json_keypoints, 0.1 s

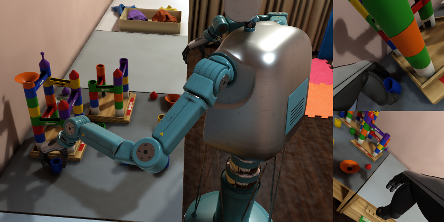R 460 -251 899, 0 0 -100, 87 50 0, 57, tips 15 11 124, 21 82 126, 4 83 126. L 484 577 773, 0 0 -100, -82 -57 0, 34, tips 15 -19 124, 22 -69 125, 4 -67 125. Base. Camera -381 1066 1663, 50 -66 -57, -78 -63 4
{"right": {"points": [459.7, -251.0, 1018.6, 426.4, -270.1, 898.6, 493.2, -231.9, 898.7], "thumb": [14.9, 10.6, 124.3], "index": [21.3, 82.5, 125.5], "middle": [3.9, 82.7, 125.7]}, "left": {"points": [483.7, 577.0, 893.4, 461.9, 561.6, 773.3, 506.1, 592.7, 773.4], "thumb": [14.8, -19.2, 124.3], "index": [21.6, -69.1, 125.5], "middle": [4.2, -67.5, 125.3]}, "base": [0.0, 0.0, 0.000]}

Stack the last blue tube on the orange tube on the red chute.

{"right": {"points": [459.7, -250.9, 1018.7, 426.4, -270.0, 898.6, 493.4, -231.7, 898.7], "thumb": [14.9, 9.9, 124.3], "index": [21.3, 82.1, 125.6], "middle": [4.2, 82.9, 125.7]}, "left": {"points": [483.6, 577.0, 892.8, 463.1, 562.5, 772.8, 504.6, 591.6, 772.9], "thumb": [15.4, -22.5, 123.7], "index": [21.0, -66.7, 124.5], "middle": [4.2, -65.0, 124.8]}, "base": [0.0, -0.1, 0.000]}
